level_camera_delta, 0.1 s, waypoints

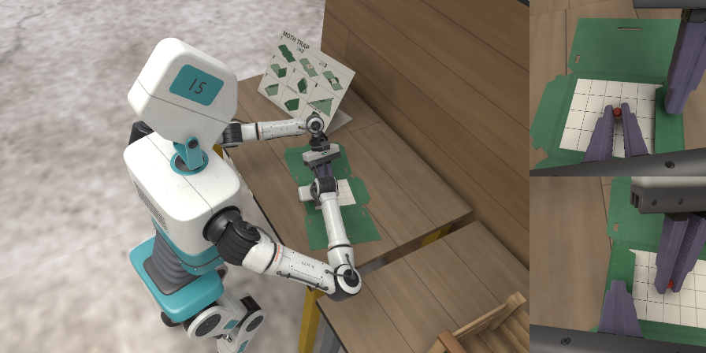R 156 1257 978, -9 86 49, 98 0 18, 0. L 231 1263 1015, 24 82 -52, -91 1 -41, 13. Base. Camera 1284, -1 76 65, 100 1 0

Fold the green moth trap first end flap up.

R501500500500501500501 L498514500501499501495 B500500500
